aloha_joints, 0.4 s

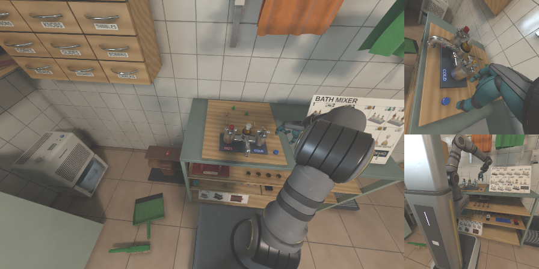R joints 10 21 -31 99 52 70 -108, 450 -155 893, 0 -1 -100, 68 73 -1, 36, tips 13 5 105, 13 71 106, 5 37 63. Torso joints 438. Base. Camera 16 165 1405, 63 6 -77, 9 -100 0
[0.175, 0.368, -0.545, 1.730, 0.899, 1.217, -1.890, 0.45, 0.013, 0.005, 0.105, 0.013, 0.071, 0.106, 0.005, 0.037, 0.063, 0.438, 0.000, 0.000, 0.000]

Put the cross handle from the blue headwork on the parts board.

[0.047, 0.276, -0.503, 1.685, 0.834, 1.187, -1.650, 0.42, 0.013, 0.008, 0.104, 0.013, 0.070, 0.106, 0.005, 0.037, 0.063, 0.438, 0.000, 0.000, 0.000]
